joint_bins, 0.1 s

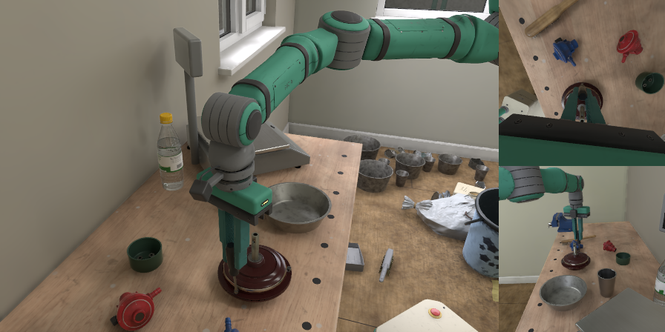R joints -68 93 -103 55 -80 82 10, 23 764 133, 0 0 -100, 94 35 0, 17. Camera -455 1011 637, 75 -43 -50, -50 -87 1

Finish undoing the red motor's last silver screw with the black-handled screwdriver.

128 128 128 128 128 128 132 16
